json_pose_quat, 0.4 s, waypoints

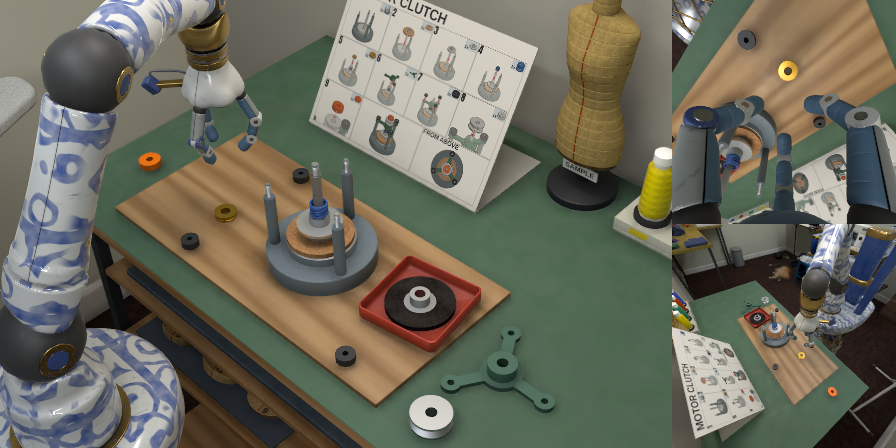R 482 166 960, 0 0 -100, 96 30 0, 48, tips 0 -32 146, 28 16 146, -27 16 146. Base. Camera -227 -881 1872, 50 56 -66, 71 -70 -5
{"arm": {"position": [0.482, 0.166, 0.960], "rotation": [0.001, 0.593, 0.805, -0.002], "gripper": 0.048, "thumb": [0.000, -0.032, 0.146], "index": [0.028, 0.016, 0.146], "middle": [-0.027, 0.016, 0.146]}, "base": [0.000, 0.000, 0.000]}

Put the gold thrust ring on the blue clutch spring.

{"arm": {"position": [0.478, 0.182, 0.837], "rotation": [0.000, 0.593, 0.805, 0.001], "thumb": [0.000, -0.031, 0.146], "index": [0.027, 0.016, 0.146]}}
